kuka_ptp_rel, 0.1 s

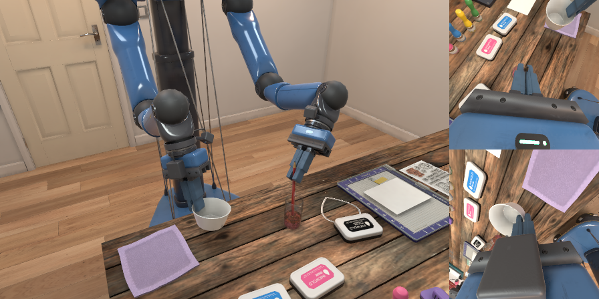R joints 0 36 84 3 -101 50, 694 -210 115, 34 4 -94, -71 -65 -29, 5. L joints -4 42 66 41 -84 116, 732 29 138, 31 -67 -68, -94 -34 -10, 6. Torso joints 601. Camera 1212 -363 558, -80 35 -49, 42 91 -4

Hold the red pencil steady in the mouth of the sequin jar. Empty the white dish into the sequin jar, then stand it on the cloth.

R: PTP_REL {A1 1.19, A2 -0.65, A3 0.93, A4 0.35, A5 -0.79, A6 3.04}
R: GRIP(0.4)
L: GRIP(0.0)
